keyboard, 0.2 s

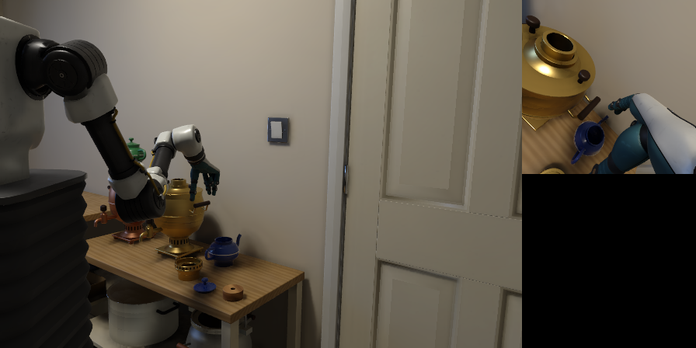R -192 270 1317, 1 100 0, 41 0 91, 96, tips 15 -13 123, 24 106 124, 7 106 125, -10 40 66, -21 39 59. Base. Camera 525, 0 15 99, 100 -2 0

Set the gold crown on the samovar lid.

> d4 f32 s31 q6
